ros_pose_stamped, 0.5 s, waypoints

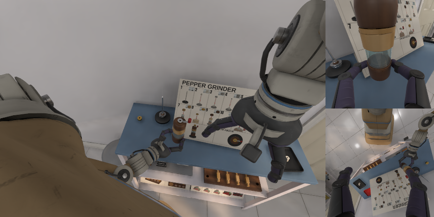R 283 29 406, 0 0 -100, 0 100 0, 126, tips 0 -74 146, 0 74 147. L 399 246 85, 96 -9 -25, -9 -100 0, 47, tips 0 32 145, 0 -32 146. Base. Head 41 49. Camera 73 54 713, 49 43 -76, 66 -75 0
right_pose: {position: {x: 0.2828, y: 0.0291, z: 0.4062}, orientation: {x: 0.000, y: -1.000, z: 0.001, w: 0.001}}
right_gripper: {position: 0.1261}
right_thumb: {thumb_x: 0.0000, thumb_y: -0.0744, thumb_z: 0.1461}
right_index: {index_x: 0.0000, index_y: 0.0736, index_z: 0.1467}
left_pose: {position: {x: 0.3989, y: 0.2462, z: 0.0850}, orientation: {x: 0.790, y: -0.037, z: 0.611, w: 0.028}}
left_gripper: {position: 0.0475}
left_thumb: {thumb_x: 0.0000, thumb_y: 0.0316, thumb_z: 0.1454}
left_index: {index_x: 0.0000, index_y: -0.0325, index_z: 0.1461}
base: {forward: 0.0000, left: 0.0000, turn_left: 0.000}
head: {pan: 0.718, tilt: 0.856}

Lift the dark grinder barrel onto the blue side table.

right_pose: {position: {x: 0.2829, y: 0.0290, z: 0.4060}, orientation: {x: 0.000, y: -1.000, z: 0.000, w: 0.001}}
left_pose: {position: {x: 0.3931, y: 0.2135, z: 0.0355}, orientation: {x: 0.792, y: -0.036, z: 0.608, w: 0.028}}
left_gripper: {position: 0.0331}
left_thumb: {thumb_x: 0.0000, thumb_y: 0.0010, thumb_z: 0.1346}
left_index: {index_x: 0.0000, index_y: 0.0108, index_z: 0.1278}
